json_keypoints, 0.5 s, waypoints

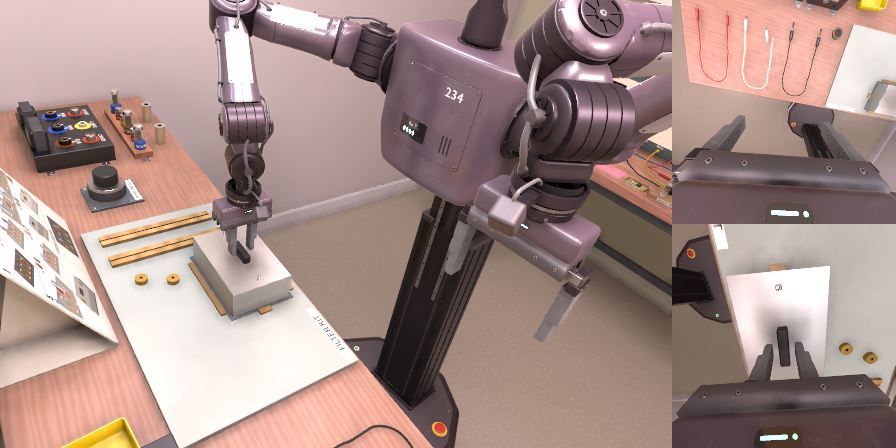R 406 -199 103, 0 0 -100, 99 -11 0, 30. L 432 341 429, 0 0 -100, 0 -100 0, 110. Base. Camera 870 486 789, -59 -55 -59, -74 65 14
{"right": {"points": [405.9, -198.3, 222.9, 380.5, -196.0, 103.0, 430.7, -201.5, 102.9]}, "left": {"points": [432.6, 341.3, 548.6, 432.3, 276.1, 428.7, 432.3, 406.1, 428.5]}, "base": [0.0, 0.0, 0.000]}

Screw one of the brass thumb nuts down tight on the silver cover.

{"right": {"points": [434.3, -213.2, 244.9, 403.7, -223.9, 124.9, 464.7, -203.4, 124.8]}, "left": {"points": [432.5, 341.4, 548.5, 432.4, 276.2, 428.6, 432.3, 406.2, 428.4]}, "base": [-0.1, -0.6, 0.000]}
